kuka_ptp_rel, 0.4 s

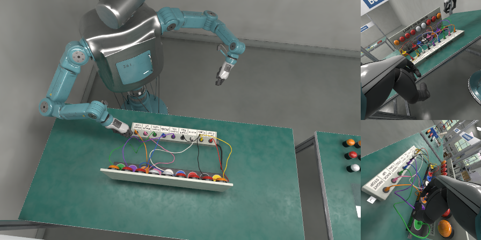R joints 31 52 -27 130 53 -80 3, 418 -225 184, 8 -15 -99, 71 70 -5, 10, tips 17 29 107, 18 65 107, 6 44 74. L joints -7 66 19 104 100 -76 -30, 371 400 189, -17 -20 -97, -77 64 0, 10, tips 18 -29 106, 18 -65 107, 6 -44 74. Torso joints 351. Base. Camera 912 -198 1293, -35 23 -91, 49 87 3

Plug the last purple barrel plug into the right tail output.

R: PTP_REL {A1 -28.57, A2 18.55, A3 27.84, A4 -13.00, A5 35.19, A6 15.72, A7 -19.86}
R: GRIP(9.8)
L: PTP_REL {A1 0.11, A2 0.04, A3 -0.13, A4 -0.06, A5 0.02, A6 0.02, A7 0.00}
L: GRIP(9.9)
